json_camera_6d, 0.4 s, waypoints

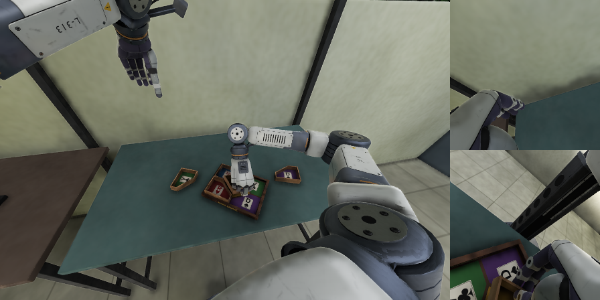R 73 151 586, -3 70 71, 17 70 -69, 0, tips 15 39 124, 24 52 125, 6 53 125, -10 43 56, -22 41 51. L -210 -185 439, 0 75 66, 54 56 -63, 96, tips 15 12 123, 21 -106 124, 4 -106 125, -13 -107 122, -28 -104 102. Base. Camera 562, 0 -75 -66
{"right": {"position": [0.073, 0.151, 0.586], "rotation": [0.985, -0.101, 0.138, 0.169, 0.702, -0.691], "gripper": 0.000, "thumb": [0.015, 0.039, 0.124], "index": [0.024, 0.052, 0.125], "middle": [0.006, 0.053, 0.125], "ring": [-0.010, 0.043, 0.056], "little": [-0.022, 0.041, 0.051]}, "left": {"position": [-0.210, -0.185, 0.439], "rotation": [0.844, -0.356, 0.403, 0.537, 0.558, -0.633], "gripper": 0.096, "thumb": [0.015, 0.012, 0.123], "index": [0.021, -0.106, 0.124], "middle": [0.004, -0.106, 0.125], "ring": [-0.013, -0.107, 0.122], "little": [-0.028, -0.104, 0.102]}, "base": [0.000, 0.000, 0.000]}

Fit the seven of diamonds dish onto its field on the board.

{"right": {"position": [0.070, 0.167, 0.602], "rotation": [0.985, -0.102, 0.139, 0.170, 0.702, -0.692], "gripper": 0.000, "thumb": [0.017, 0.057, 0.117], "index": [0.022, 0.043, 0.122], "middle": [0.005, 0.046, 0.121], "ring": [-0.010, 0.043, 0.056], "little": [-0.021, 0.041, 0.051]}, "left": {"position": [-0.210, -0.185, 0.439], "rotation": [0.843, -0.355, 0.403, 0.537, 0.558, -0.633], "gripper": 0.096, "thumb": [0.015, 0.012, 0.123], "index": [0.021, -0.106, 0.124], "middle": [0.004, -0.106, 0.125], "ring": [-0.013, -0.107, 0.122], "little": [-0.028, -0.104, 0.102]}, "base": [0.000, 0.000, 0.000]}
